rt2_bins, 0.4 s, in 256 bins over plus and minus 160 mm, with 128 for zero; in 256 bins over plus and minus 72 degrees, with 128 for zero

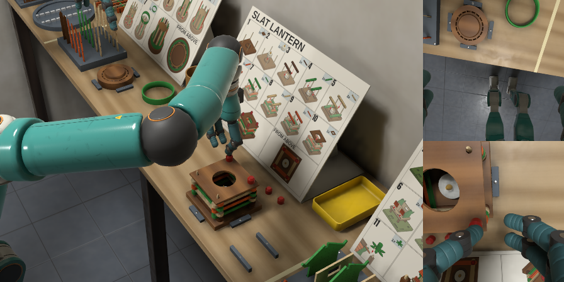R 546 -316 107, 0 -1 -100, 12 99 -1, 22, tips 0 -20 145, 12 19 147, -12 19 147. L 508 130 262, 0 0 -100, 0 -100 0, 126, tips 0 75 145, 12 -74 147, -12 -74 147. Base. Camera -110 -1078 953, 49 60 -64, 77 -63 0

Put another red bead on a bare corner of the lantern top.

0 147 90 139 128 128 113 209 128 130 127 128 128 128 128 128 128 128 128 128 128 128 128 0 128 128 128 128 128 128 128 128 128 128 128 128
